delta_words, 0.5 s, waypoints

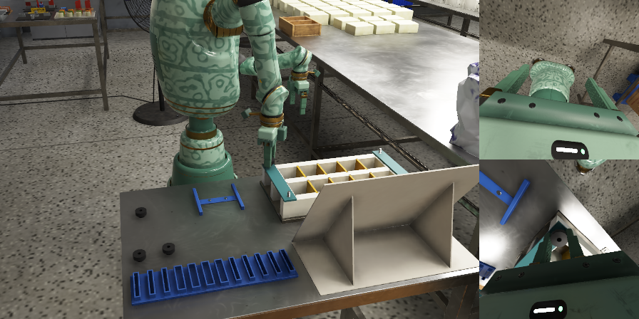R 93 652 1217, 0 100 0, 34 0 94, 29. L 245 708 1802, 0 100 0, 24 0 -97, 110. Base. Camera 1545, 0 47 88, 100 -1 0

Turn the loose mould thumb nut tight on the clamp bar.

R right 1 down 3 near 1 ccw 41 open 13 L right 0
